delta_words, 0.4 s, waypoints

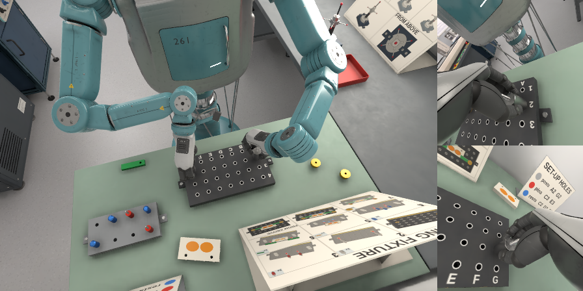R -112 665 306, 0 100 0, -17 0 -99, 18, tips 14 30 124, 24 63 125, 6 62 125. L 91 665 360, 0 100 0, 72 0 -70, 18, tips 16 -29 124, 25 -61 126, 6 -62 125. Base. Camera 719, -4 86 50, 100 4 0

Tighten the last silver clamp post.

R right 1 ccw 5 open 4t500498500i500503500m500503500 L up 1 ccw 5 open 5t500503500i500497500m500497500 B500500500
